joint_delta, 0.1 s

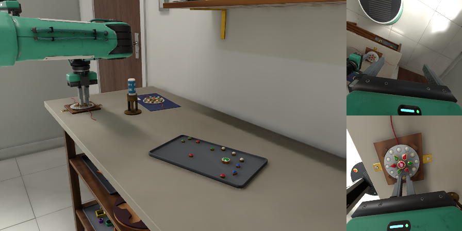R joints 87 1 -99 80 -92 81 3, 563 117 838, 0 0 -100, 97 -24 0, 11. L joints 151 72 -129 120 114 -100 44, 427 391 1112, 0 0 -100, 0 100 0, 110. Torso joints 575. Base. Camera -57 -948 1174, 70 64 -32, 67 -74 0

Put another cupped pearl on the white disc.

R499500499499500499500498 B500500500
